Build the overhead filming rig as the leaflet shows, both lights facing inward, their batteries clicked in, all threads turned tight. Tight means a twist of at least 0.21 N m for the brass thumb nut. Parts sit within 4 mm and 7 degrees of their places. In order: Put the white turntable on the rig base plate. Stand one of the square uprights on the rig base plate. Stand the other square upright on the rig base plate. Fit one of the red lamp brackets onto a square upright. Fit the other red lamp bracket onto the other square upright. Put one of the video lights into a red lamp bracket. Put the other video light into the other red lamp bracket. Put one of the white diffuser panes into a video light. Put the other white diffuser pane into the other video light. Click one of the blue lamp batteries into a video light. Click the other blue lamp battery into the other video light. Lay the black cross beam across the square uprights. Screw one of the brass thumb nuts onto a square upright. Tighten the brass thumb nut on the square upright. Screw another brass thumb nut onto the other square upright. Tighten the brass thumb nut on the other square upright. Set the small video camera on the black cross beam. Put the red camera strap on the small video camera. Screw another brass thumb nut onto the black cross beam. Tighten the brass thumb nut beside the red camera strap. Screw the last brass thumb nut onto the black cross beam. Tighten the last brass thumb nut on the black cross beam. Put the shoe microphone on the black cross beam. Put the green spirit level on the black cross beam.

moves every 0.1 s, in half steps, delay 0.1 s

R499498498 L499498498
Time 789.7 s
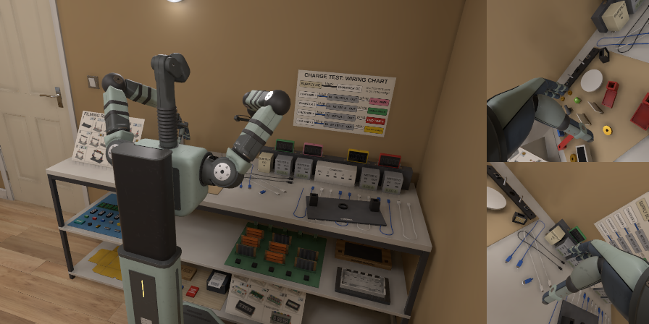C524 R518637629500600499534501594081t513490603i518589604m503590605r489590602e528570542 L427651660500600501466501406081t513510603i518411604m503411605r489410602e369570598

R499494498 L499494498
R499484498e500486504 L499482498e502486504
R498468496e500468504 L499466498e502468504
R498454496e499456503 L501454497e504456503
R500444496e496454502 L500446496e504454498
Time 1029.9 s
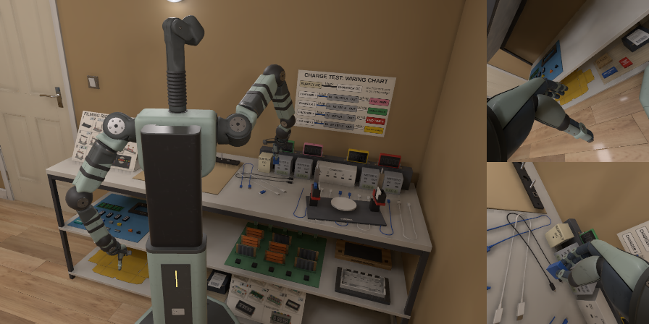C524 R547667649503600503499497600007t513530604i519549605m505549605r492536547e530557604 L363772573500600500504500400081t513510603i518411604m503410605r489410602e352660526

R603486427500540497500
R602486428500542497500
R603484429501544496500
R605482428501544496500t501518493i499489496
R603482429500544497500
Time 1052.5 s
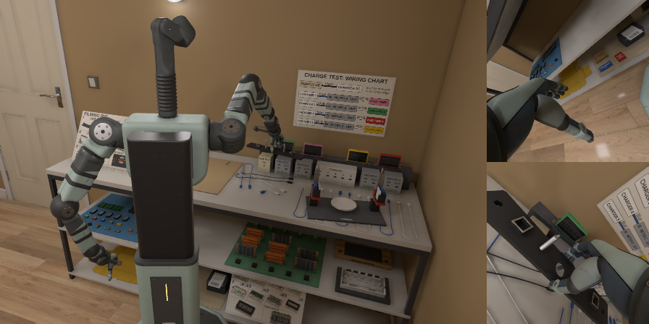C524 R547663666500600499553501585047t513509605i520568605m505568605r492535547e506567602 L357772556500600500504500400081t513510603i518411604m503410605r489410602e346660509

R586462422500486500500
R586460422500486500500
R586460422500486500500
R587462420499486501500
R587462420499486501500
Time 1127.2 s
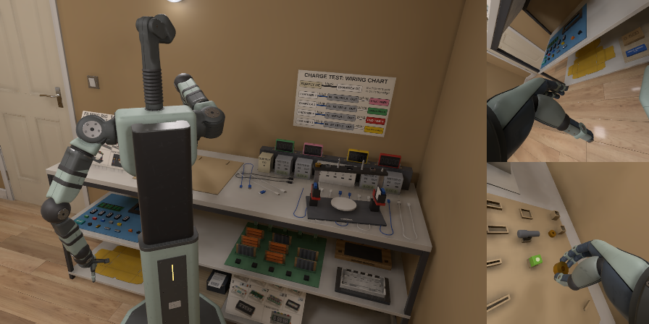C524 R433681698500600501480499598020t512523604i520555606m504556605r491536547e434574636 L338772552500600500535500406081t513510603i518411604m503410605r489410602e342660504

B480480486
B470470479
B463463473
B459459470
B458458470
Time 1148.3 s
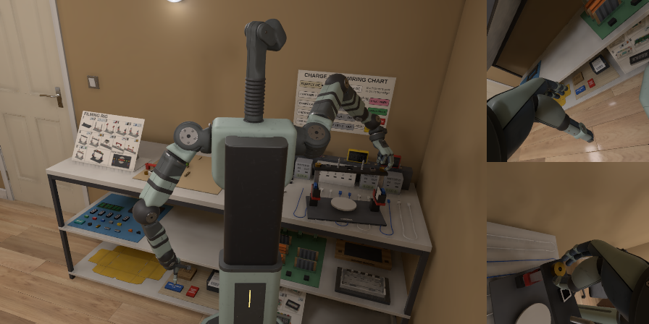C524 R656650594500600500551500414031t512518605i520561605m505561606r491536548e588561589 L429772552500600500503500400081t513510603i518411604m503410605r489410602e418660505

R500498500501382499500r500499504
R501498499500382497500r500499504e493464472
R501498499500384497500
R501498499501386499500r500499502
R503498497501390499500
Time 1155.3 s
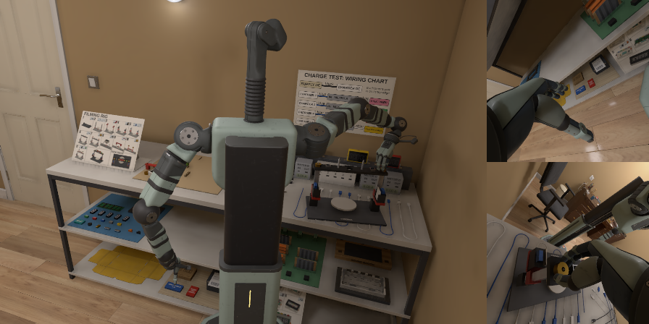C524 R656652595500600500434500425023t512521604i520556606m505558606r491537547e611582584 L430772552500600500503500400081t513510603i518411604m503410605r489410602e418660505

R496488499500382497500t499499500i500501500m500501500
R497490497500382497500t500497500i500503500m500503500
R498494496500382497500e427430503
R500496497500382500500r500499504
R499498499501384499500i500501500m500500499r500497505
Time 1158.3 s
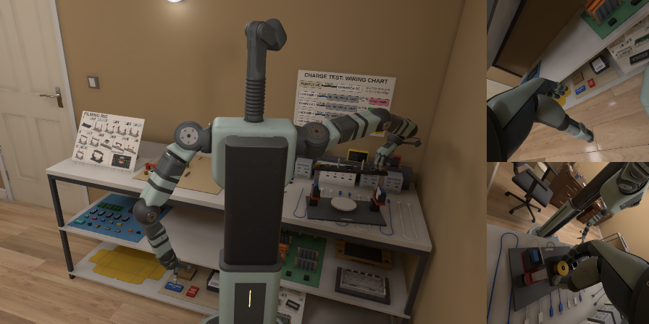C524 R656652595500600500413499451030t513518604i520561605m505561605r491534555e627588563 L429772552500600500503500400081t513510603i518411604m503410605r489410602e418660506

hold
hold
hold
hold
Rt500503500i500497500m500497500
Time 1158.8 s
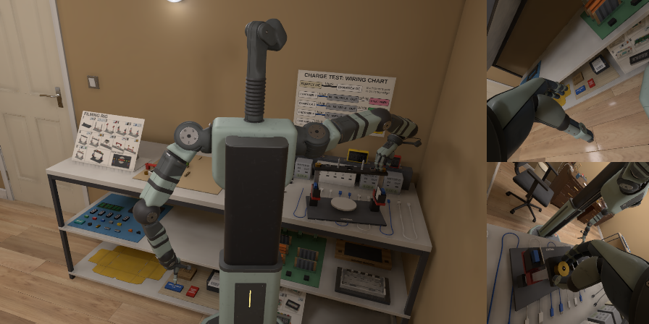C524 R656652595500600500413500451030t513518604i520561605m505561605r491534555e627588563 L429772552500600500503500400081t513510603i518411604m503410605r489410602e418660506

R497498497500502500500t500505500i500495500m500496500
R497498497500506500500i500495500m500496500
R499498499501512501500t500504500i500495500m500501500
R499498499501526501500t500504499i500498499m500498499
R499498499500544500500t501512497i499495498m500494498r500500498
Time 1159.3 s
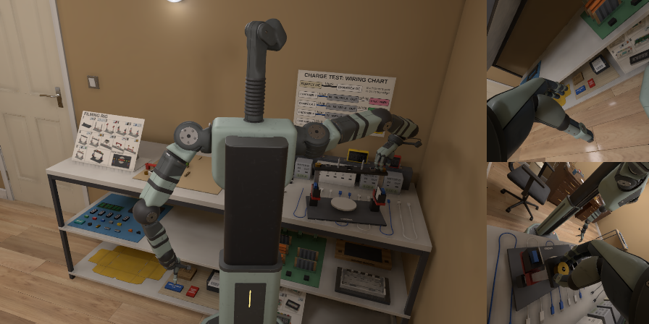C524 R656652595500600500408500461023t512522605i520557606m505559605r491534555e628588561 L429772552500600500503500400081t513510603i518411604m503410605r489410602e418660506

R498498496500574500500t502514496i499493498m500493498
R497496497500600500500m500493498r500500497
R496496499501610501500t502514496i499492498m500491497e510458439
R497498500501610501500t502516495i499490497m500490497r500500498
R497498500500612500500t502514495i499492497m500491497r500500498
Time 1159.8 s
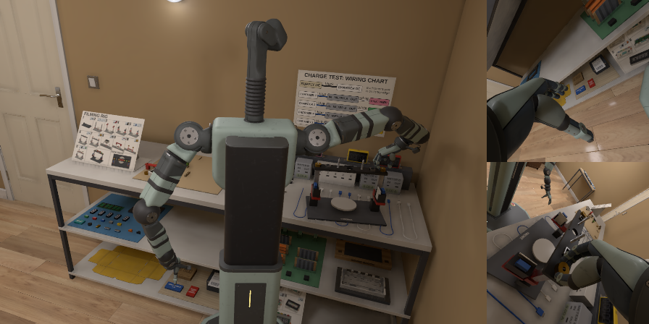C524 R656652594500600500406500534020t513524604i520556605m505558605r491534552e631583551 L430772552500600500503500400081t513510603i518411604m503410605r489410602e418660506

R497498500500614500500t502517495i498491498m500490497r500500498e461412519
R499496501501616501500t502519493i498491497r500500498e448420545
R500496503501616501500m499490496r500501498
R501496501501616501500r500501498e436432550
R500496500500614500500r500501498
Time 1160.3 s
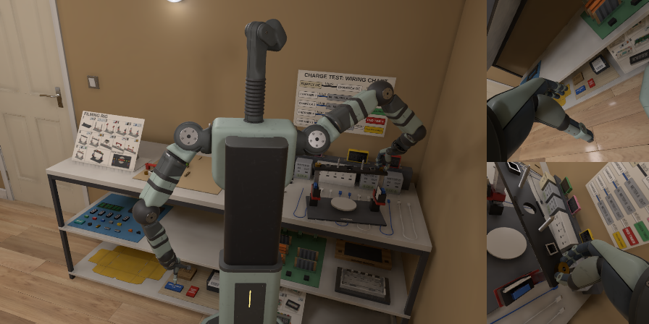C524 R656652595499600500483500598019t513524604i520555605m505558605r491535549e620561555 L429772552500600500503500400081t513510603i518411604m503410605r489410602e418660505

R501498501500614500500
R501498501500614500500t501516495i498491498m500491497r500501499
R501498499500612500500t501518494
R501498499499612499500t500513496i499494498m501493498r500501499
R501498499500610500500
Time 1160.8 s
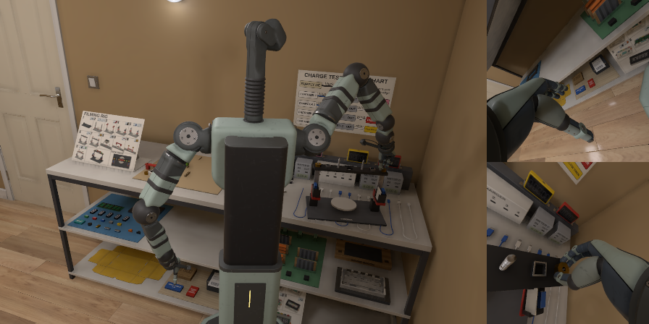C524 R655652595499600500576501565020t514524604i520555605m505558605r491536547e601549568 L429772552500600500503500400081t513510603i518411604m503410605r489410602e418660506

R501498499500610500500
R500498497500612500500i499493498
R500498497500616500500t502516495m499491497
R500500497500616500500t503518495i498491498m499490497
R501500496500618500500t503516495i498492498m499491497
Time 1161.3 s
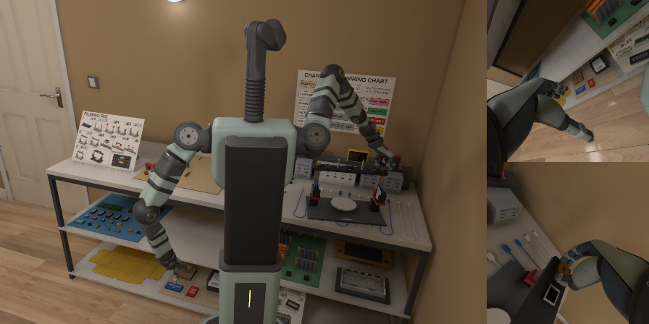C524 R656652595500600500595500469020t512524604i521555605m505558605r491536546e584553585 L429772552500600500503500400081t513510603i518411604m503410605r489410602e418660506

R498498496499616501500t502518494m500490496
R498498496500616503500t502519493i498491497m500490496
R498500496501616501500
R497500497500616500500
R496498496500614503500
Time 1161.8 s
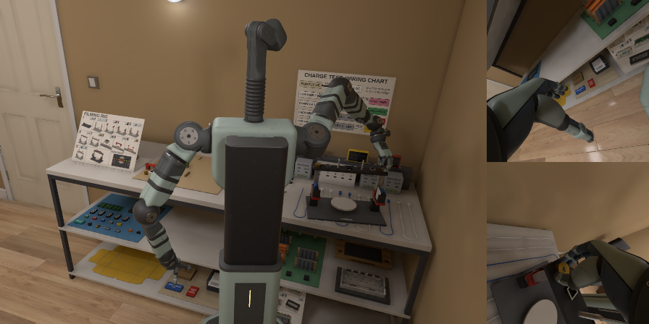C524 R656652595501600501519500402019t513524604i520555605m505558605r491536546e594565589 L429772552500600500503500400081t513510603i518411604m503410605r489410602e418660505

R494498497500614503500
R496498499500614503500t501518494
R496498499500614503500t500513496i499493498m500493498e566556460
R494498497501582501500t500515495i499492498m500492497
R494498497501536501500t501518494i499491497m500491497
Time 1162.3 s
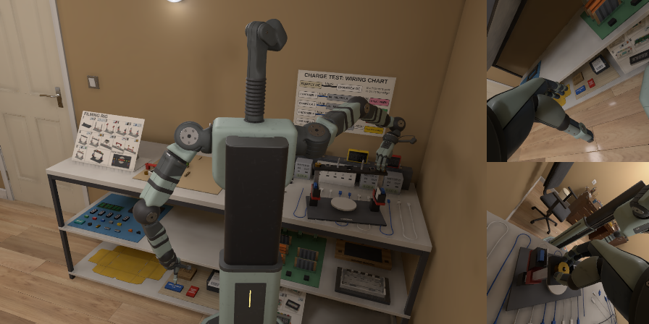C524 R656652595500600500425500434020t513524604i520555605m505557605r491536546e612582583 L430772552500600500503500400081t513510603i518411604m503410605r489410602e418660505

hold
hold
R497498500500490500500t501518494i498492498
R496496499500476500500t500508498i499497499m500496499
R496492499500442500500t499500500i501500500m500501500
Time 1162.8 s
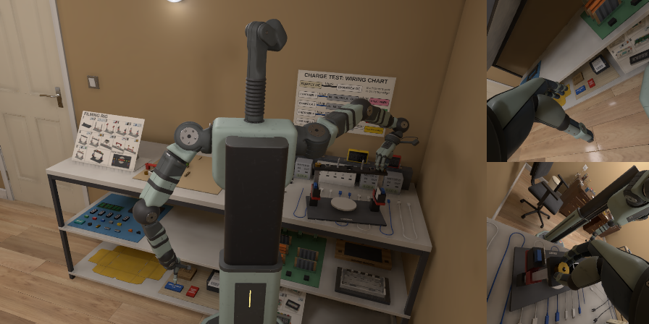C524 R656652595500600500423500437020t514524604i520555605m505557605r491536546e614584581 L429772552500600500503500400081t513510603i518411604m503410605r489410602e418660505

R496488499501410499500t499499500i501500500
R496486499501394499500i500501500m500501500
R496486499501388499500t499500500m500501500
R497492497500388497500t500498500i499502500m500502500
R500496497499390499500
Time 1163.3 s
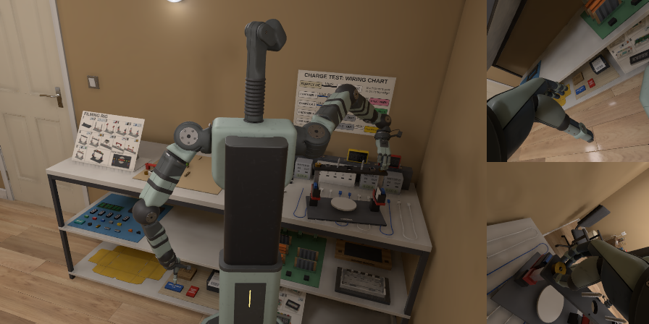C524 R655650595500600501496501400024t513522604i520557605m505559605r491536546e601571588 L429772552500600500503500400081t513510603i518411604m503410605r489410602e418660505

R500498497499390499500t500497500i500503500r500498503
R500498497501390499500t499498500r500499504
R500496497501392499500r500499504e446452491
R500496497501392499500t499499500i500501500r500499505
R499498499501392499500r500499504
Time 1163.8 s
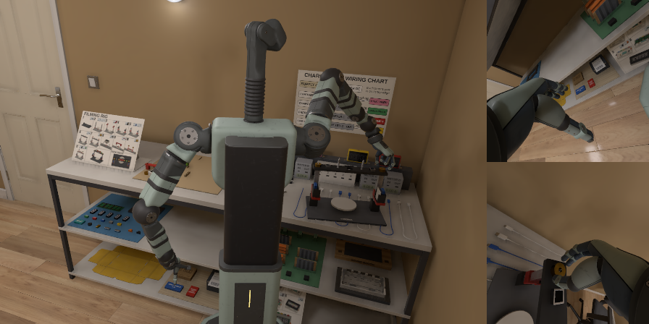C524 R656650595499600500582500443029t513519604i520560605m505560605r491535551e584557588 L429772552500600500503500400081t513510603i518411604m503410605r489410602e418660505

R500500500501392499500r500499504
R501498499501392499500
R501498499501392499500
R501502499501392499500
R503506497501392499500
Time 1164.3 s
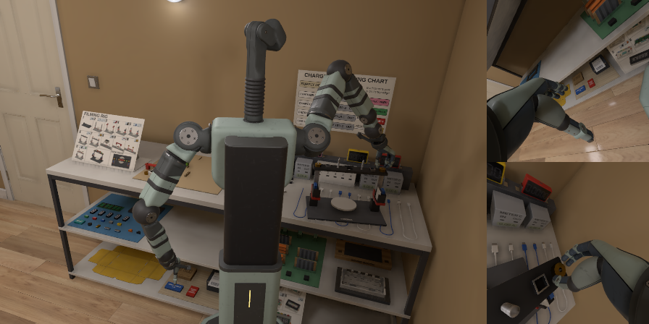C524 R655650595499600500593501537029t513518604i520560605m505560605r492534555e588548578 L429772552500600500503500400081t513510603i518411604m503410605r489410602e418660505

R503508497501390499500
R501508499501396499500
R501504499501434499500
R501500499501474499500
R497498500
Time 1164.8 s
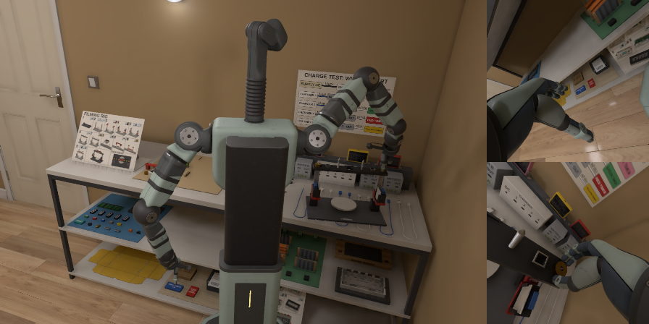C524 R656652595500600500539500592030t513518604i520560605m505560605r492534555e608551563 L430771552500600500503500400081t513510603i518411604m503410605r489410602e418660506

hold
hold
hold
hold
R501500499
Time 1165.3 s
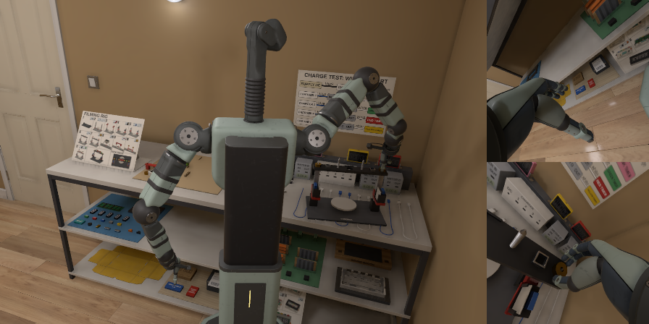C524 R656652595500600500539500592030t513518604i520560605m505560605r492534555e608551562 L429772552500600500503500400081t513510603i518411604m503410605r489410602e418660506

hold
hold
hold
R499498499499502501500t500503500i500497500m500497500
R499498499499504501500t500505500i500496500m500495500
R499498499500506500500i500496500
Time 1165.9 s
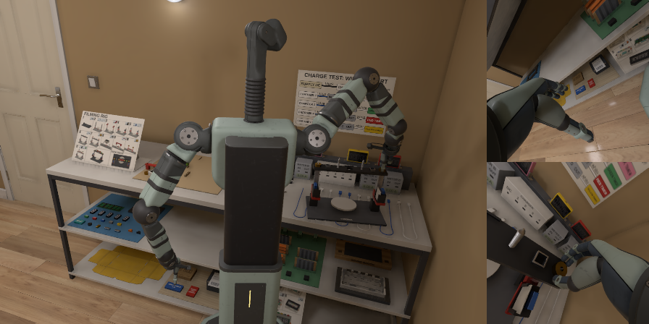C524 R656652595500600500540500592027t513519604i520559605m505559605r492534555e608551562 L429772552500600500503500400081t513510603i518411604m503410605r489410602e418660506

R499500499500512500500t500499500i500496500m500496500
R499500499500526500500t501506498i499497499m500498499r500500499
R497500497500544500500t501514496i499495498m500496498r500500498
R497498500500570500500t502520494i499494498m500494497r500500497
R497498500499594501500t502515496m500495498
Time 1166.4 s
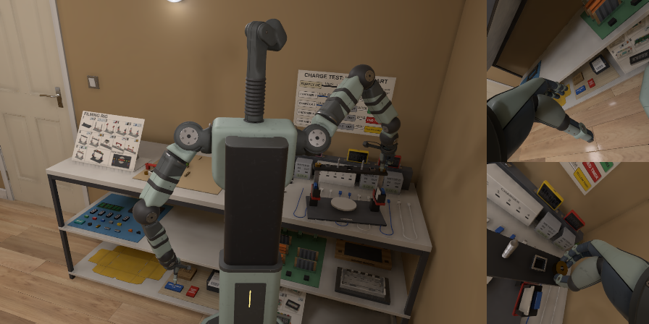C524 R656653594499600500562501578021t512522604i520557605m505555604r492534554e605549565 L429772552500600500503500400081t513510603i518411604m503410605r489410602e418660506

R497498500500604500500m500494498r500500498
R497498500499606499500t504516496i498492498m500493498r500500498
R497498500499608499500t504518495i498491498m500492497r500500498
R499500499500614500500t504519494i498490497r500500498e452534559
R499500499500618500500t504519494m499491496r500500498
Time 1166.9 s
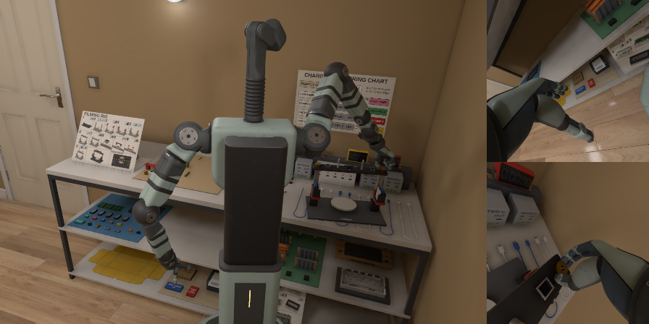C524 R655652595500600500599500484020t511523604i520557605m505555605r492534550e584552584 L429772552500600500503500400081t513510603i518411604m503410605r489410602e418660506

R500498500499618501500r500501498
R499498499499588501500
R499498499500542500500
R499498499500512500500t505519494m500492497r500501499
Rt505516495i499492498m500493498
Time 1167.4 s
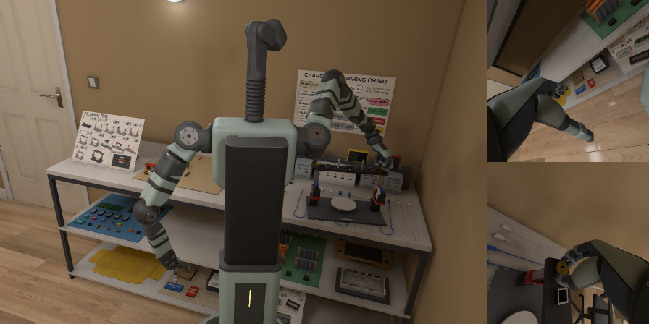C524 R655652595500600500572500430020t511523604i519556605m504555604r492535548e586558589 L430772552500600500503500400081t513510603i518411604m503410605r489410602e418660506

Rt504513497i500493499m500495499r500501499
Rt504514496m500494498r500501499
Rt504516495i499491497m500493497
Rt503514496i498492497m500494497
Ri498492498
Rt504516495i499491498m500493497
Rt503513496i499492498m500494498
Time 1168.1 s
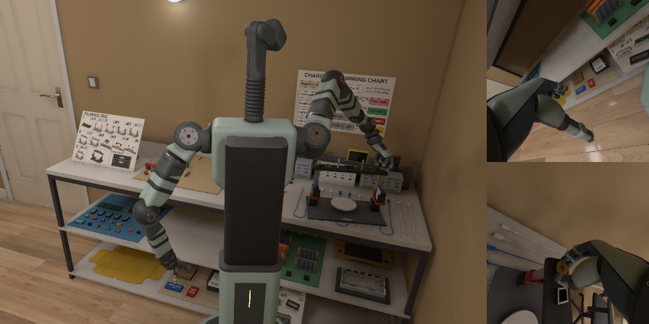C524 R655652595500600500571500430021t512523604i520557605m505555604r491536547e586559589 L429772552500600500503500400081t513510603i518411604m503410605r489410602e418660506

Rt503512497
hold
R499498499500504500500
R500498500500524500500
R500498500500544500500
R500498500500552500500t504514496
R501498499500554500500t504516495i499491497m500493497
R500498497501554501500t505518494i499490497m500492497
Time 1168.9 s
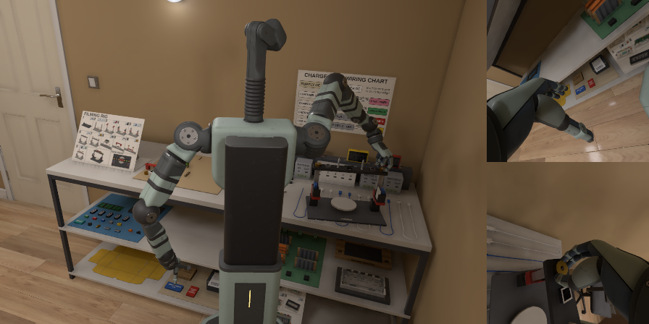C524 R655652595500600500551500414021t512523604i520557605m505555605r491536547e589562590 L429772552500600500503500400081t513510603i518411604m503410605r489410602e418660506

R500498497500554500500t505519494m500491497
R501498499500554500500t506519494
R501498499500548500500
R501498499500530500500
hold
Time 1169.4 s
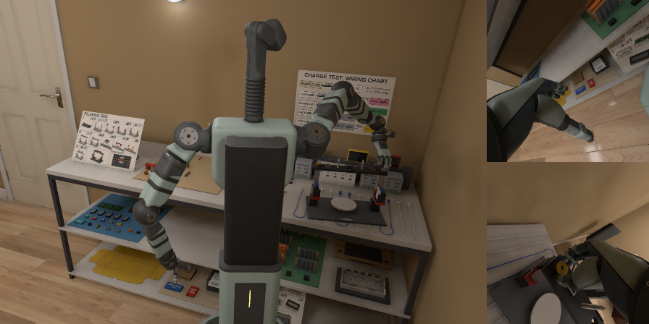C524 R656652595500600500506500400020t509523604i521556605m505556605r491536547e597569589 L429772552500600500503500400081t513510603i518411604m503410605r489410602e418660505

R500498497t509518494m500490496
hold
R500498497500504500500t510518494i497490497
R501498499500522500500
R501498499500540500500
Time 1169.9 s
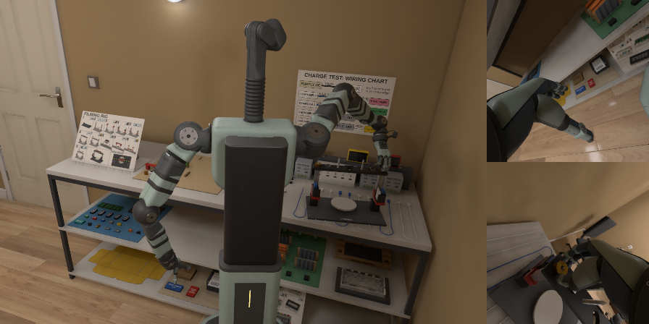C524 R655652595500600499499499400020t510524604i520556605m505556605r491536547e598571589 L429772552500600500503500400081t513510603i518411604m503410605r489410602e418660505

R503498497501546501500t511519494
R501498496501544501500
R501498496500528500500
hold
Rt513519493m499490496
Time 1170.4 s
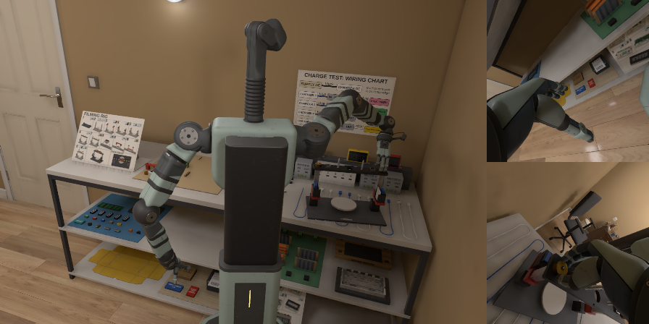C524 R656652595500600500468499405020t508524604i520556605m505556605r491536547e604576588 L429772552500600500503500400081t513510603i518411604m503410605r489410602e418660505

hold
R501498499500506500500
R503498497500522500500t514519493
R501498496500540500500
R501498496500548500500
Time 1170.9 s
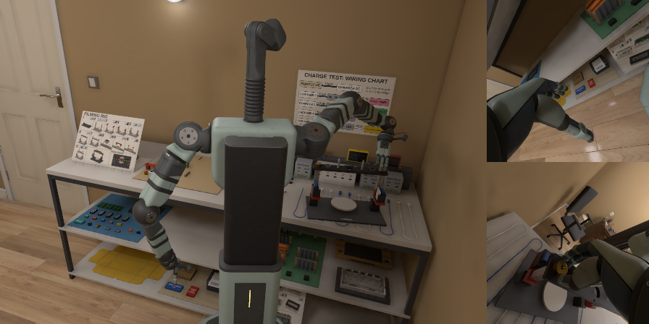C524 R656652595500600499459499409019t509524604i520557605m505555605r491536547e606578587 L429772552500600500503500400081t513510603i518411604m503410605r489410602e418660505

R504498496500546500500
R500498497501528501500
Rt505518494
Rt502516495
Rt496512496m500489495
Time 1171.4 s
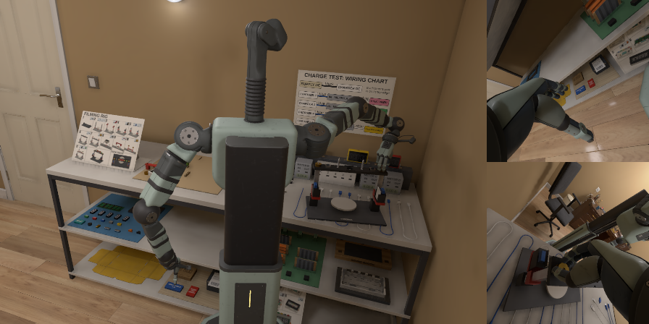C524 R656652595499600500437499422014t523528603i519553604m504556605r491536547e611583585 L430772552500600500503500400081t513510603i518411604m503410605r489410602e418660506

Rt497508498i499495499m500492497
Rt499503499i500499499m500498499
Rt501500500i500501500m500501500
hold
R497498500500500500500t500499500i500501500m500501500
hold
R496498499t499497500i499502500m500503500
Rt499497500i499502500
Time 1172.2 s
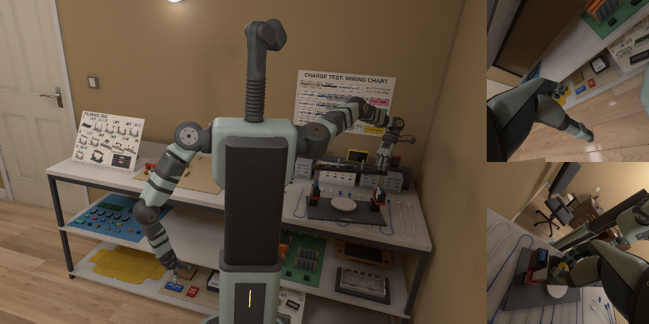C524 R656652595499600500437499423019t523526603i520556604m504558605r491536547e611583585 L429772552500600500503500400081t513510603i518411604m503410605r489410602e418660506

Rt499497500i499502500
Rm501500500
Rt500500499m500499500
Rt500501500i500499500
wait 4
Ri501499500
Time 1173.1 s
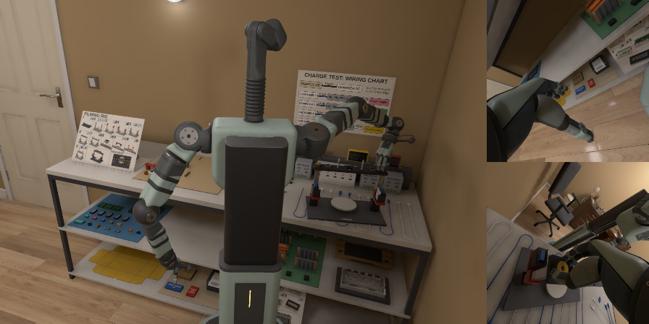C524 R656652595499600500437499422023t522523603i519559605m504560605r491536547e611583585 L429772552500600500503500400081t513510603i518411604m503410605r489410602e418660505

hold
R497498497
Ri500499499
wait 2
R497496497
R497484497t497494501i500504501m501504500r500499502
R497468497t493487501i500510501m501508500r500499504
R497448497t492485501i500513501m501510500r500499504
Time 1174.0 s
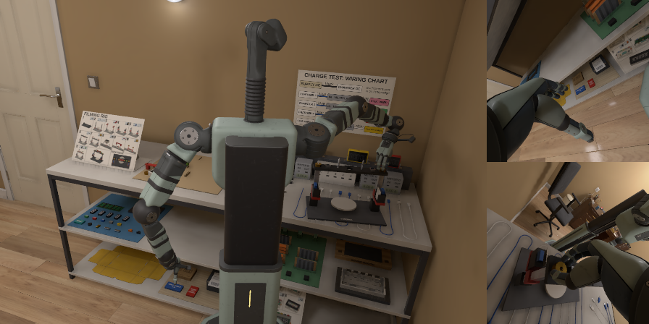C524 R656650595499600500437499423028t521520604i520561605m504562605r492536548e610582585 L430772552500600500503500400081t513510603i518411604m503410605r489410602e418660506

R497434497t494487500i500511500m501510500r500499505
R499424499i500506500r500499504
R498422496r500499504
R498434496t499499500
R499454499
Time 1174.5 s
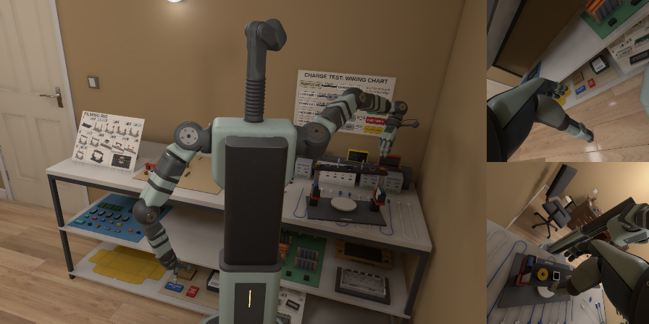C524 R656631595499600500437500423056t514505604i520573605m505573605r492534555e606573584 L429772552500600500503500400081t513510603i518411604m503410605r489410602e418660506

R499476499
hold
hold
hold
B502503503
B506512511
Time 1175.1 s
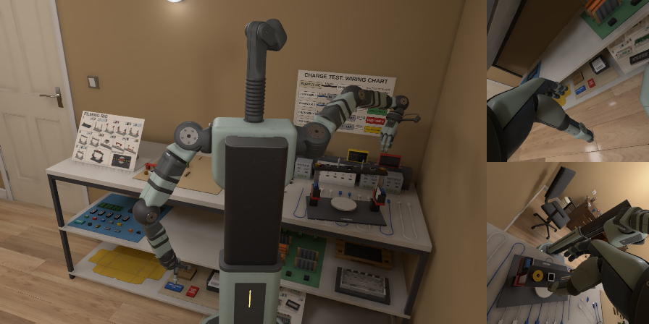C524 R656628595499600500437499422056t513505604i520573605m505573605r492534556e605572585 L429772552500600500503500400081t513510603i518411604m503410605r489410602e418660505

B512524522
B518536533
B523546543
B526553549
B527556551
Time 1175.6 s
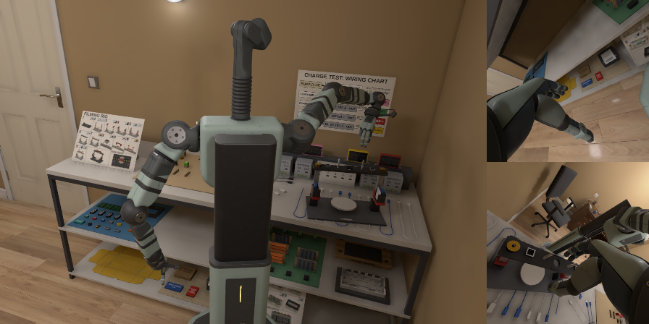C524 R633628615499600500444499417055t513505604i520573605m505573605r492534556e583571600 L412771551500600500512500401081t513510603i518411604m503410605r489410602e405660504

B526555550
B524552547
B521544541
B517534532
B511522521
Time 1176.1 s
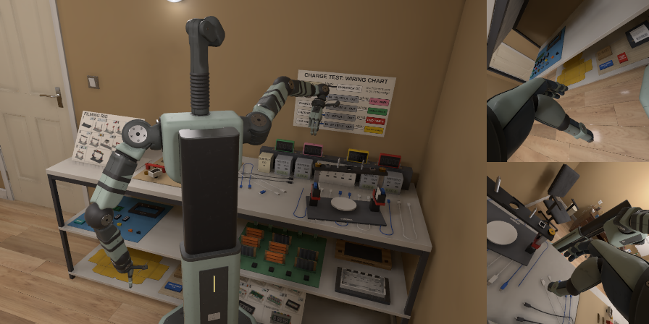C524 R584628646500600499460499409055t513505604i520573605m505573605r492534556e539572623 L378772545501600500530500404081t513510603i518411604m503410605r489410602e379660497

hold
hold
hold
hold
hold
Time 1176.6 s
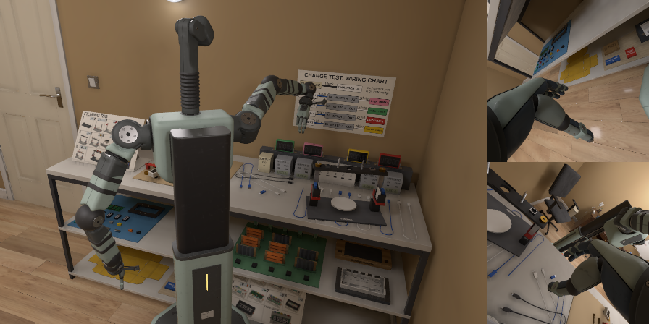C524 R575629651499600500463499407055t513505604i520573605m505573605r492534556e530572626 L372771542500600500533500406081t513510603i518411604m503410605r489410602e375660495

hold
hold
hold
hold
hold
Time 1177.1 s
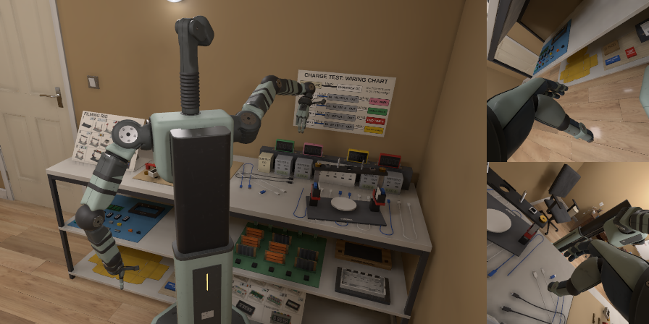C524 R574628652500600500463499407055t513505604i520573605m505573605r492534556e530572627 L371772543500600500533500406081t513510603i518411604m503410605r489410602e374660495

hold
R487500498500488500500
R474506499500472500500
R453510499502454499500
R438514501502442499500
